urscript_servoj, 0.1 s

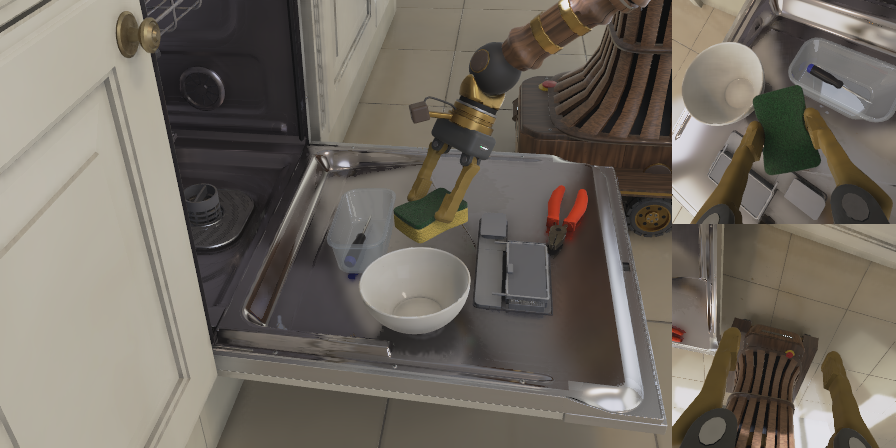R joints 107 7 63 93 106 66 -102, 430 10 328, 0 0 -100, 0 -100 0, 100. L joints 39 72 98 83 31 42 92, 408 591 98, 36 41 -84, 69 -72 -6, 50. Torso joints 20. Camera 338 1472 687, 20 -79 -58, -98 -20 -5
servoj([1.8678, 0.1270, 1.1055, 1.6223, 1.8557, 1.1453, -1.7751]) # right
rq_move(0) # right
servoj([0.6883, 1.2537, 1.7172, 1.4570, 0.5350, 0.7402, 1.5980]) # left
rq_move(128) # left
set_torso([0.020])

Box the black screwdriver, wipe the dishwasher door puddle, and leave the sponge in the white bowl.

servoj([1.8672, 0.1265, 1.1050, 1.6219, 1.8546, 1.1443, -1.7747]) # right
servoj([0.7337, 1.3456, 1.7221, 1.5174, 0.5744, 0.7542, 1.5816]) # left
rq_move(129) # left
